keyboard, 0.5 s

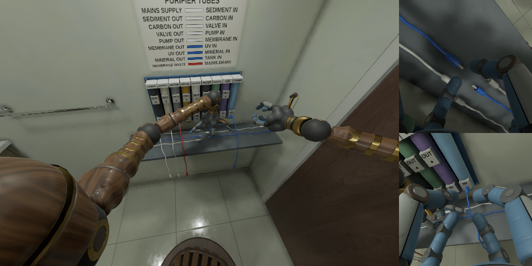R 328 426 594, -29 37 88, 45 87 -21, 39, tips 0 -29 179, 30 0 179, 0 30 178, -30 0 179. L 81 674 698, -1 100 -1, 12 -1 -99, 25, tips 0 23 179, 143 0 160, 0 -22 179, -146 0 158. Base. Head 15 44. Camera 1586, 0 70 72, 100 0 0

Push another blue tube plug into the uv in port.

L> f5 w1 x1
